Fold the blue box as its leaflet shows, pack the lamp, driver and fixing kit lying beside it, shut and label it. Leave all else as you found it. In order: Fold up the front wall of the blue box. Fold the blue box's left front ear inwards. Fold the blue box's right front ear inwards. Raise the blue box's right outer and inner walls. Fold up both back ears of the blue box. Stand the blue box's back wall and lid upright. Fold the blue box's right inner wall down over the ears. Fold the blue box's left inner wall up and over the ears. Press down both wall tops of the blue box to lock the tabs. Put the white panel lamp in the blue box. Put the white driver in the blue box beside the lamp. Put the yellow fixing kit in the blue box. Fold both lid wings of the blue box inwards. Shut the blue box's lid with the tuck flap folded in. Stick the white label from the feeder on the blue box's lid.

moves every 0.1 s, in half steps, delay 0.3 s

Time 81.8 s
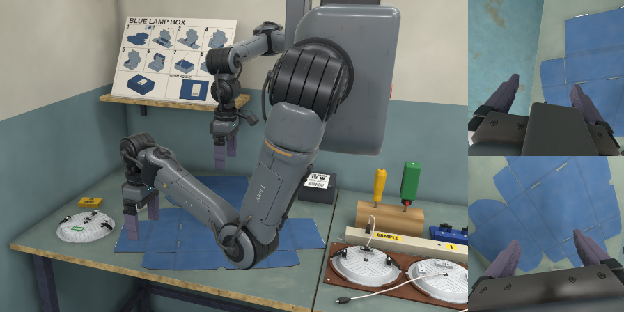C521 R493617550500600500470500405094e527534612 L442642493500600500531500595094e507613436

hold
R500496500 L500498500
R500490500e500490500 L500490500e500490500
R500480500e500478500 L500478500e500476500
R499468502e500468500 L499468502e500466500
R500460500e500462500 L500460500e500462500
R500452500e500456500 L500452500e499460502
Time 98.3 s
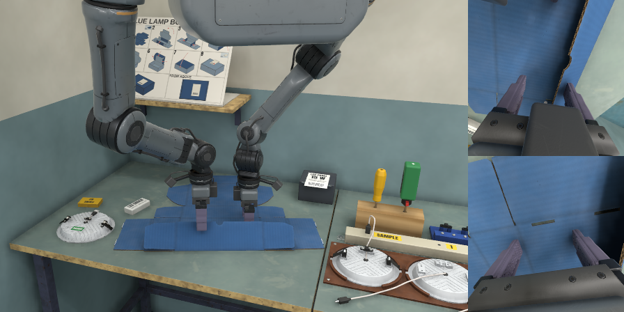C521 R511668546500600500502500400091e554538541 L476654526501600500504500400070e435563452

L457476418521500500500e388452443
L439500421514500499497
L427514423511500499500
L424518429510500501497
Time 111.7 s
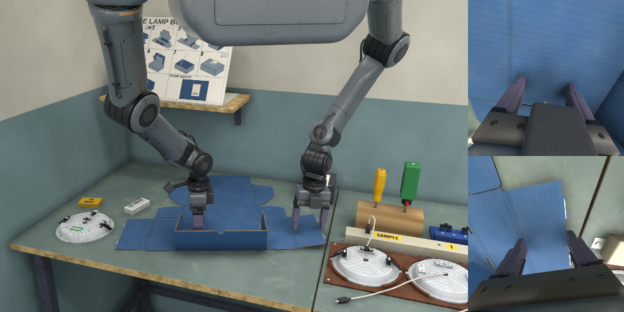C521 R555661535495600500600505502071e601526542 L473668540500600500502500400072e444556479

R531514501
R547556498
R536576502
R521572500
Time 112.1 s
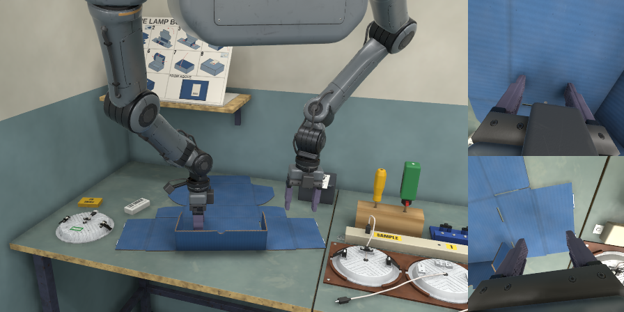C521 R551650535493600500600507502069e604521544 L473668540500600500502500400072e444556479

R511554499
R504534501
R499520502
R486508501
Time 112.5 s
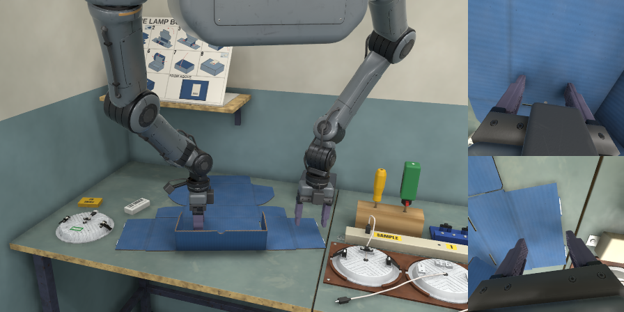C521 R558665535493600500600507502069e600530540 L473668540500600500502500400072e444556479

R479500500500500503500
R482488500500500516500
R486474498499500528500
R487462499498500536500e564474481
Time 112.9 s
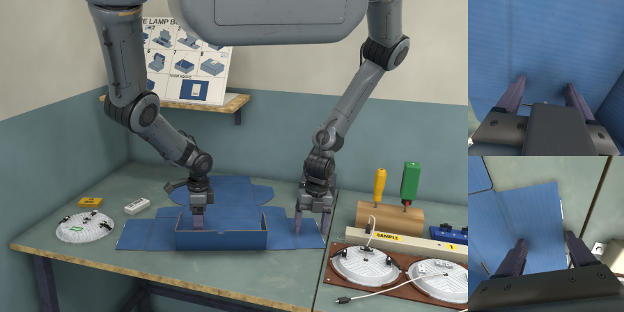C521 R556668535493600500600507502070e598532539 L473668540500600500502500400072e444556479

R484454500500500537500
R479444500499500531500
R473434500499500523500
R463432500501500517500
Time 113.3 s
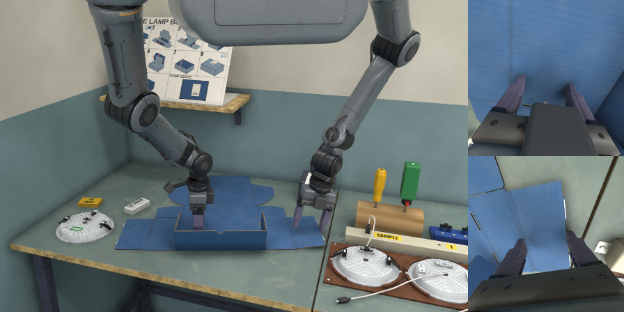C521 R556662535475597499597525502071e610527536 L473668540500600500502500400072e444556479

R453434499499500513500
R438434499499500504500
R425436498498500496488
R418446497492498482500
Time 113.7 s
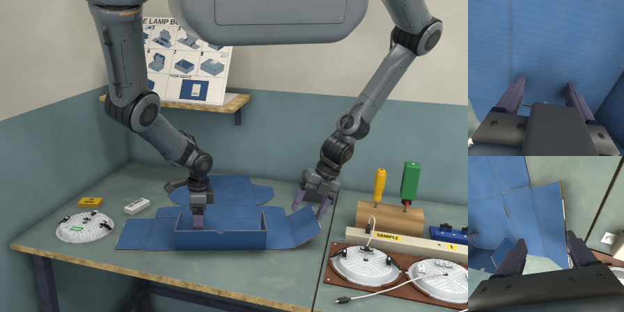C521 R551649535462593499593538502070e617519536 L473668540500600500502500400072e444556479

R415458498482498469467e403502566
R415472500479496463500e366510572
R428484501477494459460
R448494499477492456471
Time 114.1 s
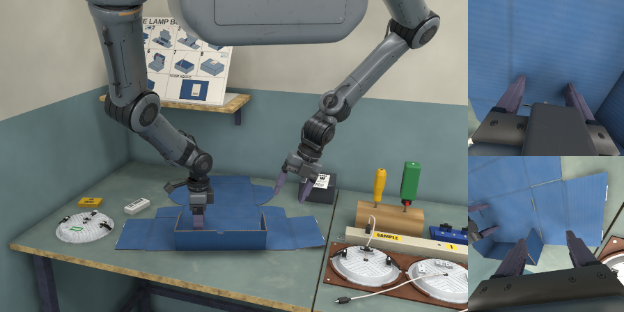C521 R534636534470595494595530501066e606517545 L473668540500600500502500400072e444556479

R465498501479492458470
R490500499477492462500
R506498500479492466500
R504496501488492477500
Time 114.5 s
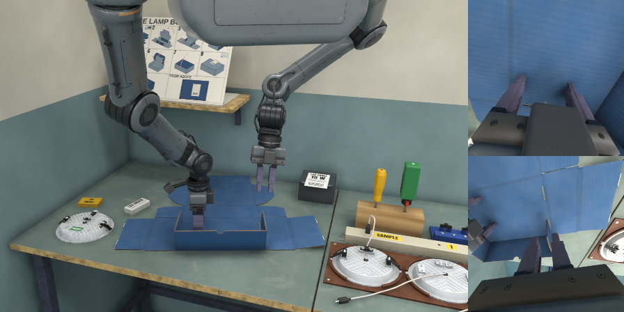C521 R520634534500597478600501503009e574521554 L473668540500600500502500400072e444556479

R494496500498496487500
R497500500500498494500
hold
hold
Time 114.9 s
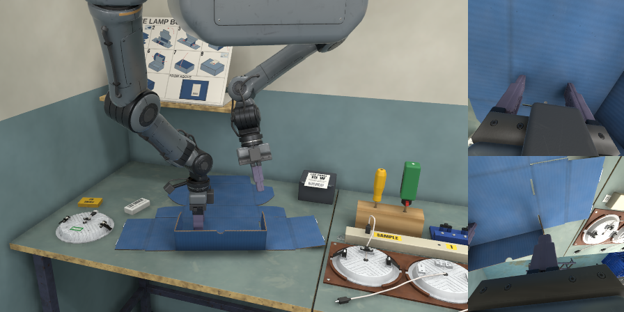C521 R519633534521592467598481510000e559522553 L473668540500600500502500400072e444556479

hold
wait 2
R504502498
hold
hold
